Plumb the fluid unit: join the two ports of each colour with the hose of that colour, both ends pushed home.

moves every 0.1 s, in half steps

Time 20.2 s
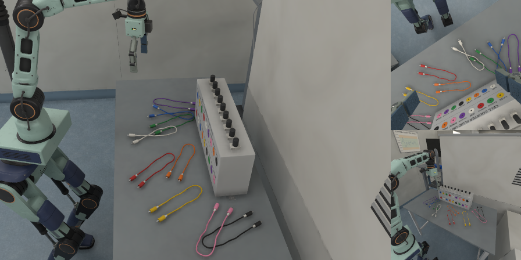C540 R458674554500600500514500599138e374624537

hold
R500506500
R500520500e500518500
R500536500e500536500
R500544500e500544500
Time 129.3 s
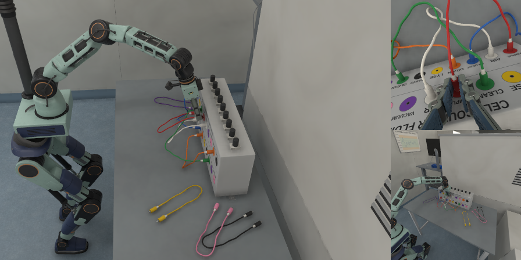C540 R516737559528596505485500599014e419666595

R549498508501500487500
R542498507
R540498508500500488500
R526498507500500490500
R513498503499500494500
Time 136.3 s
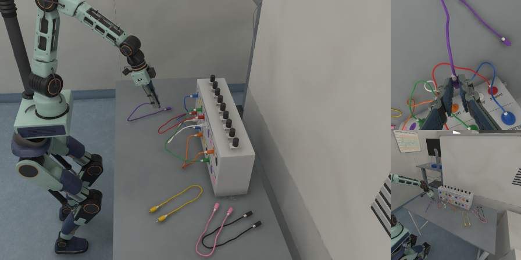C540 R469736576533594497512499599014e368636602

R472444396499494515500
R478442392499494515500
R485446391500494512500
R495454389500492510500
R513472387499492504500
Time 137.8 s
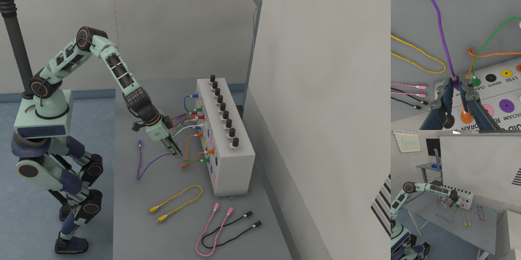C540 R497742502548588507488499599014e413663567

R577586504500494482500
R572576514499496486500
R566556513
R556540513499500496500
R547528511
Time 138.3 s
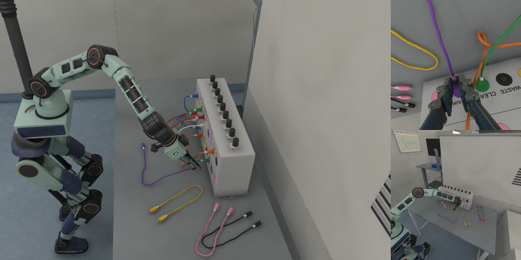C540 R516760504556582510483499599014e422677562

R527514504
R509504502500500498500
hold
hold
R506498501
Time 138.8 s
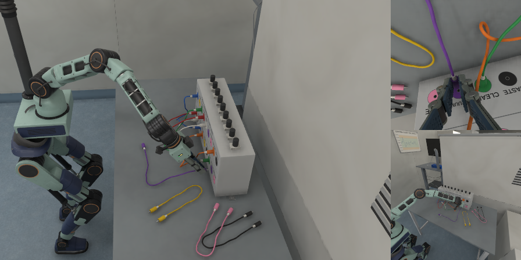C540 R519762505557582510484500599014e424679561

R512498500
R516498501
R519498502
R519500502
R523500503502500498500
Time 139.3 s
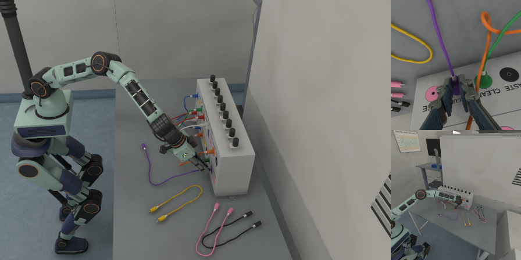C540 R523762505556582510483500599014e425682560

R527500504501500494500
R534500505500502492500
R542498507500502492500
R547498509500502490500
R544498507
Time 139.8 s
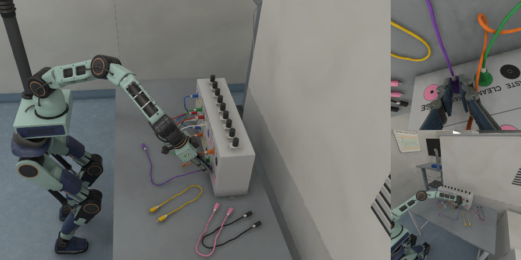C540 R525762505557581510484499599014e426685559

R542498507
R527498504498500492500
R513498503497500496500
R504498501498500498500e502496512
R498498500
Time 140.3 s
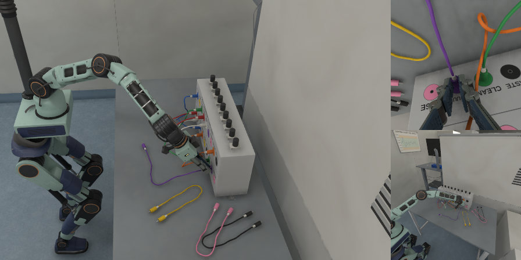C540 R525762505557582510484500599013e426683560

R498498500500500500500
hold
hold
R498500500500500500515
hold
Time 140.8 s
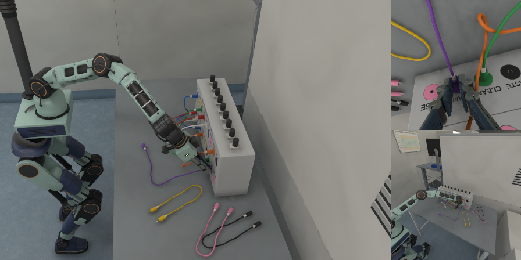C540 R525762505557582510484500599016e426683560

R500500500
hold
hold
hold
R498498500
R481476498498498500500
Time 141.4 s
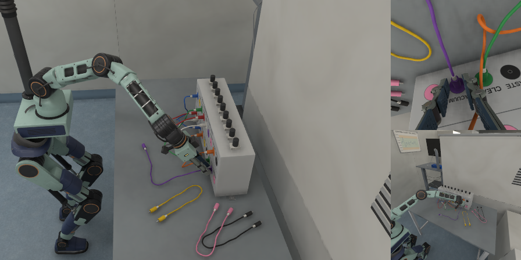C540 R525762505557582510484500599029e426683560

R460452494498494500500
R441428490498482502500
R426420489499468506500
R416420489498452509500
R413430496496440511500
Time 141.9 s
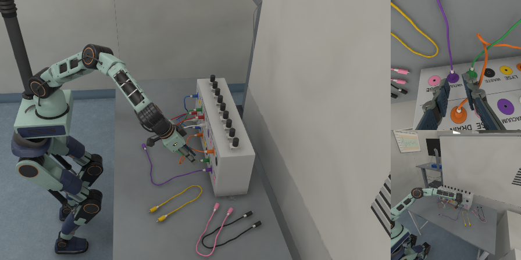C540 R508744503551584520462501592029e417673556

R415452512494434511500
R419476531494432509500
R423498553493430508500e497492507
R424514565491430508500
R430528576489430508500
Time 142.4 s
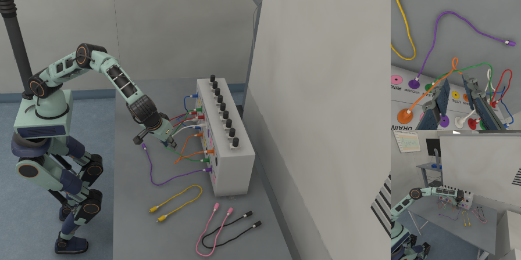C540 R486739513525589538415501552029e414670555

R432536584489430506500
R432544588489432504500
R434546587489434504500
R436546587488434502500e485464566
R438548584490436500500e483466565
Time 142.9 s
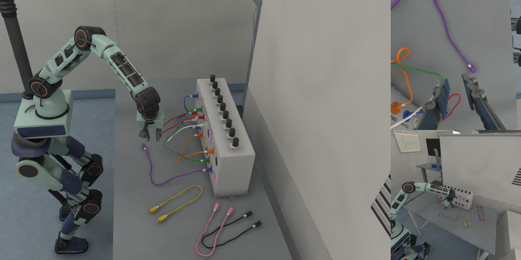C540 R468750536498594535400501492029e410659571

R449554570492448500500
R462560553494460501500
R478558531496476501500
R490548512498488500500
R496528503
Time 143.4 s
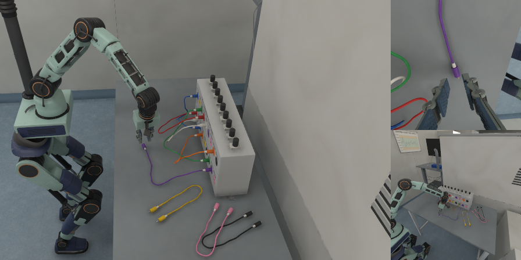C540 R459764548488595528408500460029e409656579

R500510500
hold
R500500500
R500502500
R500512498
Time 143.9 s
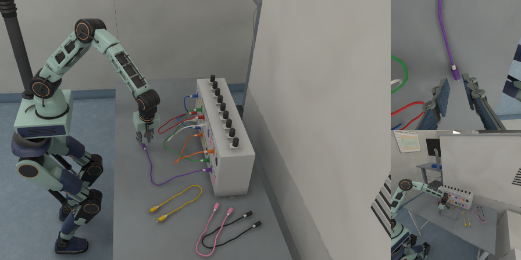C540 R459766548488595528408500460029e409656579

R499524494
R499532494
R500532498
R500526500
R500518502
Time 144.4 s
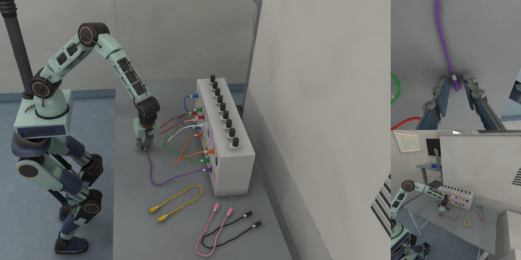C540 R459773547488595528408500460029e412659577

hold
R500504500500498500490
R500504500500498500479
R500504500500500500500
hold
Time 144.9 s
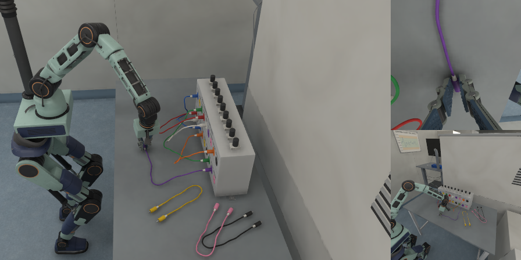C540 R459774547487595528408500460014e413660577

hold
hold
hold
hold
R504468501500504500500
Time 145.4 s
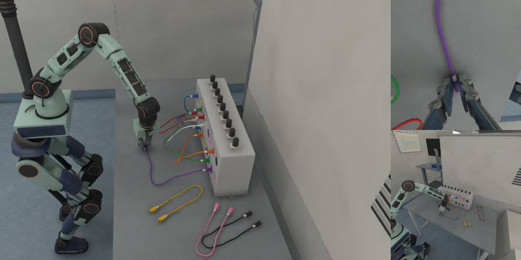C540 R459773547487595528408500460014e413660577

R510434498498512500500e478478513
R525414491496532499500e477476515
R542418485496552499500e480482510
R551430481496566499500e489490508
R555444478494570499500
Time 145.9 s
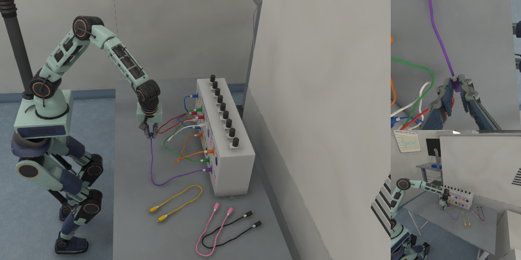C540 R467754544498596527400500495014e407655580

R557450480494572501500
R559454479496572501500
R561458477498572500500
R562462475498574500500
R564470474500572498500e522518510
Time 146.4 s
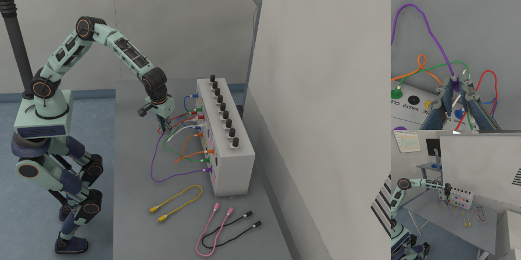C540 R485741537515597518424499565014e410656582

R568474474503572495500e524522509
R570480475505572493500
R574484474504572491500
R579490479502560491500
R581496487501546494500
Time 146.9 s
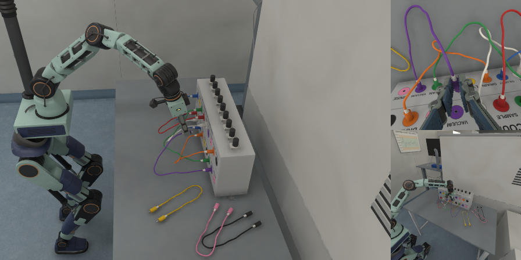C540 R505736531528596507475500597014e417664583

R573502495501528496500
R558504504502514498500
R531504504500504498500
hold
hold
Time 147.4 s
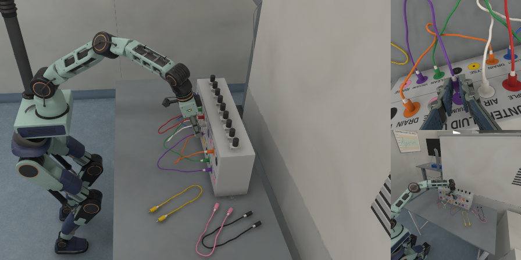C540 R515737531530595505484500599014e423672580

hold
hold
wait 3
R506498499
R512496498
R516498499
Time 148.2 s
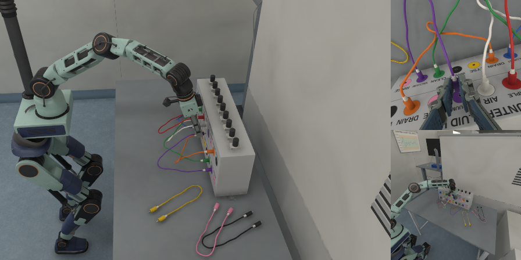C540 R517737531530595505484500599014e424673579

R516500501
R519500502
R521500504502500498500
R525498503501500494500
R534498505500502492500
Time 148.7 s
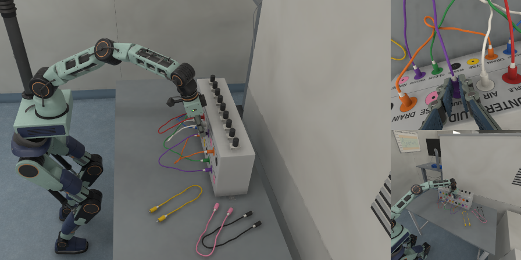C540 R520737532529595506484499599014e426677576

R542498506500502490500
R548498506499500486500
R542496506
R540496504
R527498503500500490500
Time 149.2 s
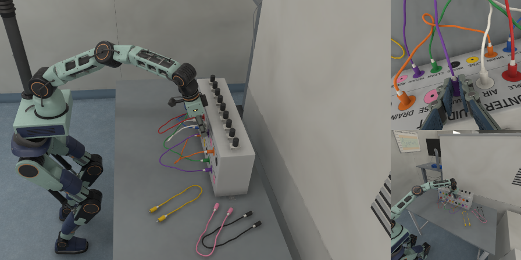C540 R521737532530595506484499599014e427679574

R512498500499500494500e497490517
R504498499497500496500
R498498498498500498500
R498498498
hold
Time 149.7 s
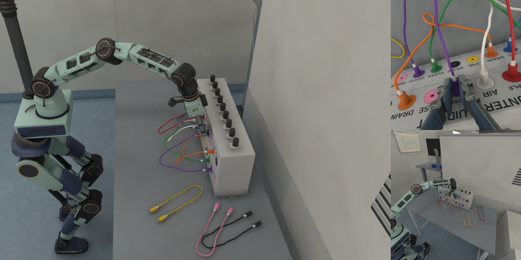C540 R521737532530595505484500599014e427677577

R498498498
hold
R498498498500500500515
hold
hold
R500500500
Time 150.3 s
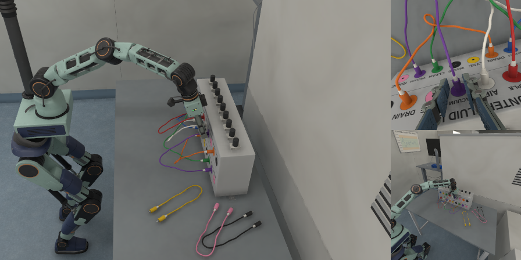C540 R520737532531595505484500599029e426677577

R498498500
R477476497
R449454492498500502500
R418450489498500509500
R394464483497500517500
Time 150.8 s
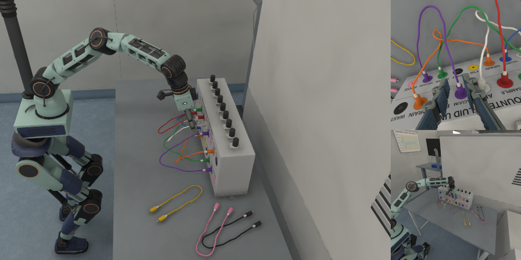C540 R507728530527596504484500599029e421668580

R384484481496500521500
R384500481497500523500e468466525
R403506486498500521500e480478521
R432506488499500516500e488488513
R464502493498500511500e495494505
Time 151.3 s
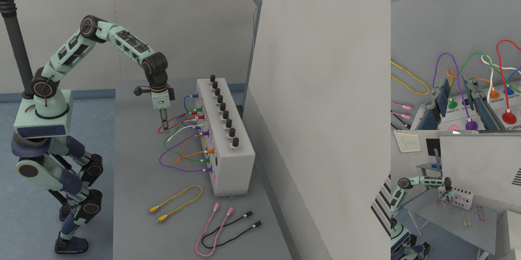C540 R484728526512599502484500599029e412658586

R487502499e500500502
hold
hold
hold
hold
B500499500
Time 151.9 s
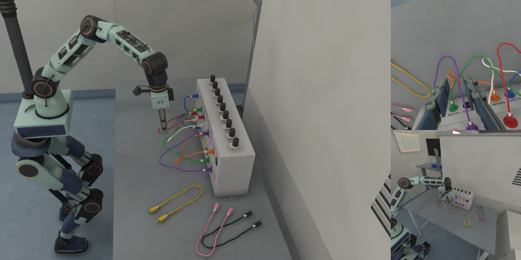C540 R482728526510599501484500599029e412658586

B500497500
B500495500
B501493500
B501490500
B501488500
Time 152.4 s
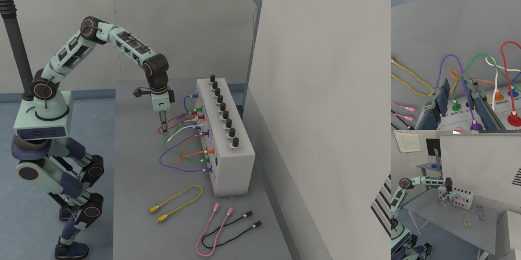C540 R483728522510599501484500599029e413658583

B501485500
B502483500
B502480500
B502478500
B502476500
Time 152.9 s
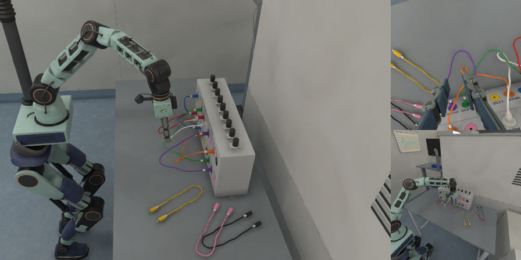C540 R485728513510599501484500599029e416658574

B503474501
B503472501
B502471500
B502470500
B503467500
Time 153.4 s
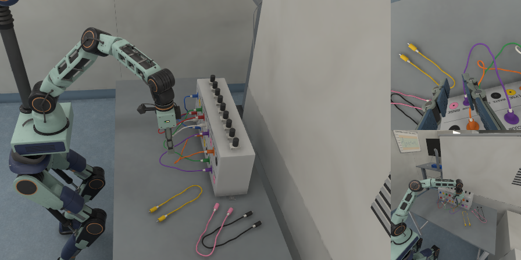C540 R490728497510599501484500599029e420658559

B504466500
B504465500
B503463501
B503462501
B503461500
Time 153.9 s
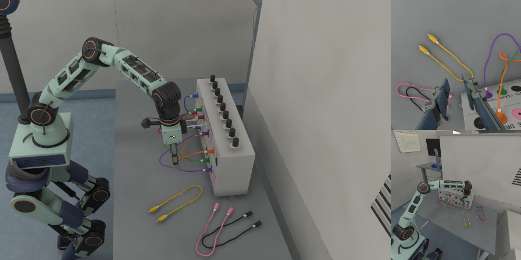C540 R495728477510599501484500599029e425658540

B504461500
B504461500
B504461500
B503460500
B503460501
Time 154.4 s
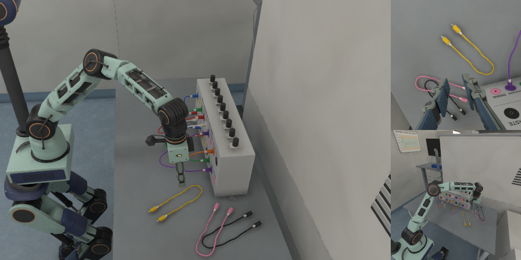C540 R500728459510599501484500599029e431658519

B504460501
B504461500
B504461500
B503461500
B503462500
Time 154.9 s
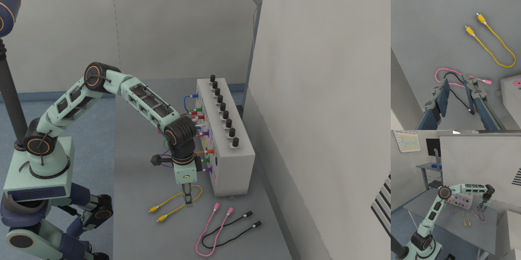C540 R507728436510599502484500599029e436658499

B503463501
B504464501
B503466500
B503467500
B503468500
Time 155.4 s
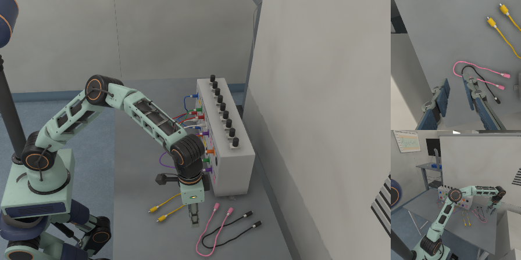C540 R512728418510599502483500599029e441658480

B503470500
B503472500
B502474501
B502475501
B502477500
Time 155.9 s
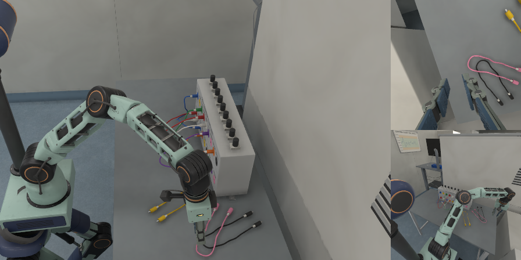C540 R516728405510599502483500599029e445658465

B502480500
B502483500
B501485500
B501487500
B501489500
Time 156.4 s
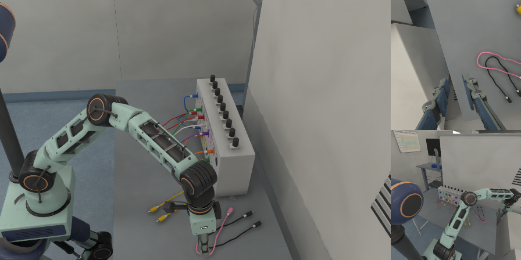C540 R518728395510599502483500599029e448658456

B501492500
B501494500
hold
hold
hold
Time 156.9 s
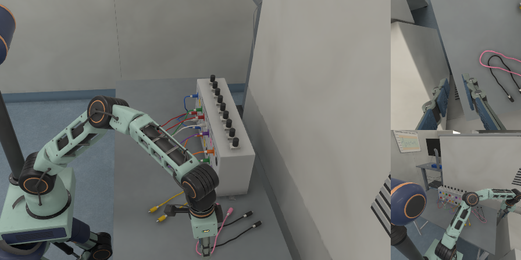C540 R519728394510599502483500599029e449658454

hold
hold
R490502519500520498500
R480504539501542496500
R473502557501558496500
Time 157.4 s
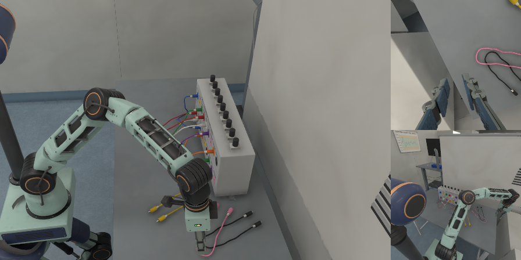C540 R516728399512599500504500600029e445655459

R468504562499568496500e457476578
R467508566497572495500e455482587
R465508569497572495500e455488587
R464510565497572496500e463500585
R468516562497572496500e471514586
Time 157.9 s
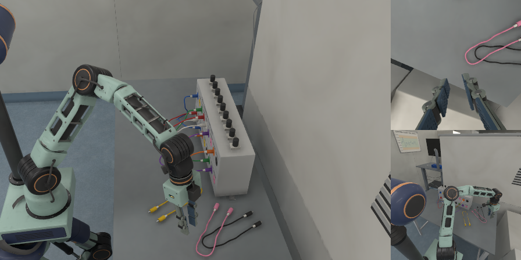C540 R507731417514598488566500575029e433651482

R470522563497572496500e482530590
R470524561496572499500
R470528559496572499500
R469534558494574499500
R469538556494574501500e506572578
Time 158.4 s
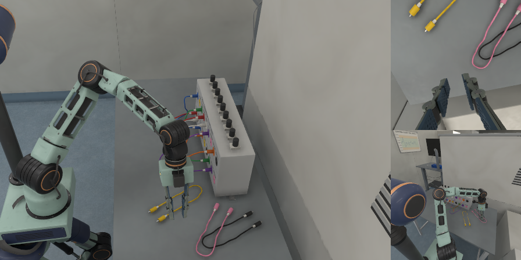C540 R498738433504597476599500517029e429663506

R471540555494572501500e510574567
R471544555494572501500e512576559
R471544555496572501500e514574548
R472544553496572503500
R472546551495572503500
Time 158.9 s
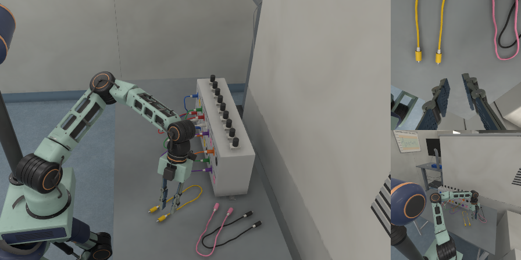C540 R491750448486595474587500451029e432683521

R475554548497564505500
R478564541497554505500
R486562523498534502500
R492552510500516500500e508532509
R496532503
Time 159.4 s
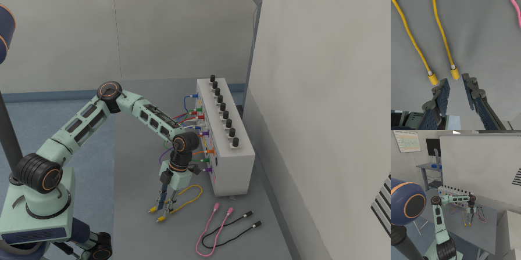C540 R486765455475594478565500424029e435696526

hold
hold
hold
R502510498502498500500
R503522495504498497500
R501530496504498497500
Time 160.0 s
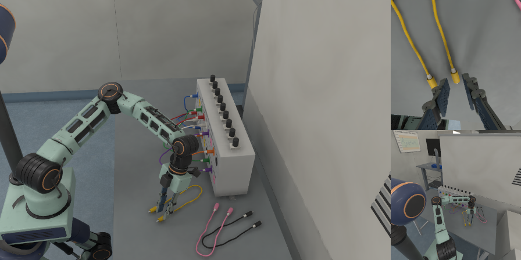C540 R487767455476595479566500425029e436697526

R500530498
R500526502
R500516500
R500508500
hold
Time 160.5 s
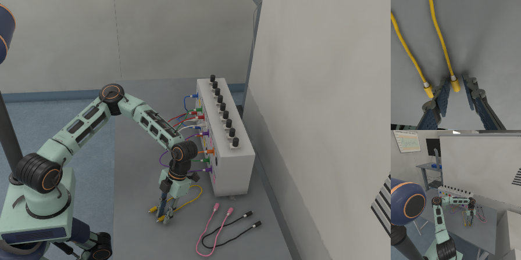C540 R487773455477595480566500425029e436698526

R500504500500500500479
hold
hold
hold
hold
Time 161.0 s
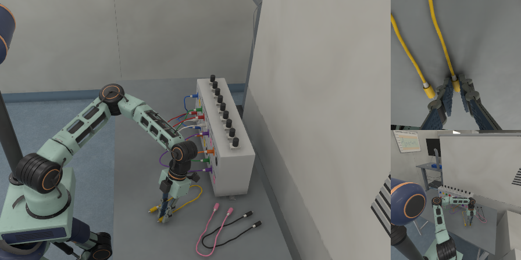C540 R487773455477595480566500425014e436698526

hold
hold
hold
R498466500500498500500e494488499
R494430499500494500500e485468497
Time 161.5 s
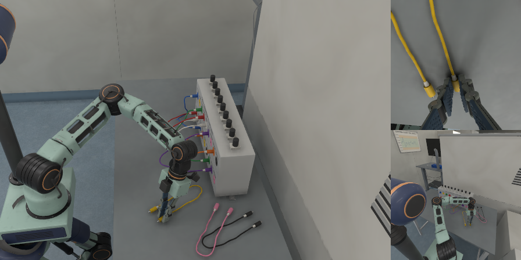C540 R487771455477595480567500426014e436698526

R487400495504482497500e471444496
R478388490505470497500e456428495
R468382492507456496500e436416495
R464388503507444496500e417416495
R467406540505438497500e398430503
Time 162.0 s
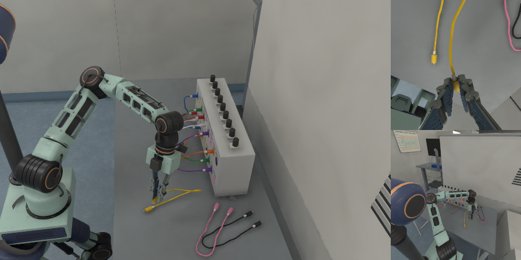C540 R480741454489597479588500452014e421678525

R474428579504434499500e388452509
R481450606502436502500e392472512
R487466615502440502500e404486510
R492476618502446502500
R495482624502446502500
